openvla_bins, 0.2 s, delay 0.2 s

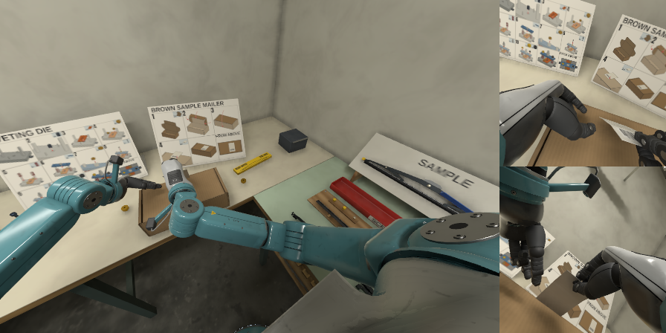R -246 20 548, -32 1 95, -27 -96 -8, 0, tips 16 39 124, 23 48 125, 4 49 125. L -329 63 574, 59 15 79, 79 11 -61, 14, tips 15 -26 124, 15 -67 126, 7 -43 74. Base. Head -31 42. Camera 570, 0 -74 -67

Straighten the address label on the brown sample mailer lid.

132 140 129 131 127 129 0 129 128 128 128 127 127 128 127 127 128 128 128 128 128 128 25 128 128 128 128 127 128 128 128 128 128 128 128 128 128
